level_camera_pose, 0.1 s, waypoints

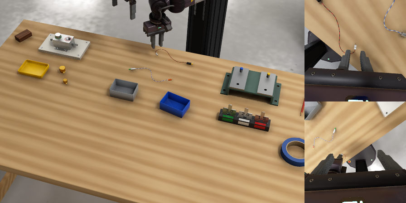R -109 1074 1560, 0 100 0, -64 0 77, 110. L 30 1249 1553, 0 100 0, -91 0 -41, 24. Camera 1305, 1 72 70, 100 -1 0
R473768640500600500436500577110 L507812638500600500409500459024

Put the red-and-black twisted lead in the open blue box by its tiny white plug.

L507818638500600500409499457025
